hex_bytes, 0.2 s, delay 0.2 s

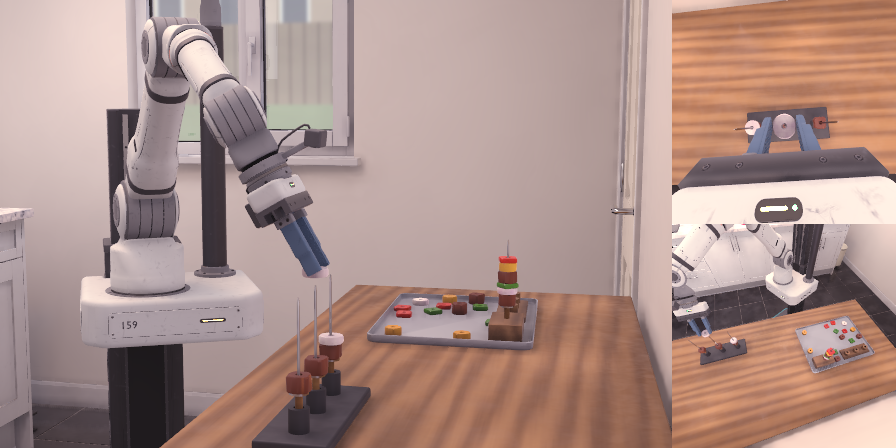R -28 210 1276, 48 87 -11, -23 1 -97, 34. Base. Camera 432, 0 12 99, 100 0 0

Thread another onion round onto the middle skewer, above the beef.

7BA80088B800800800B28800800800
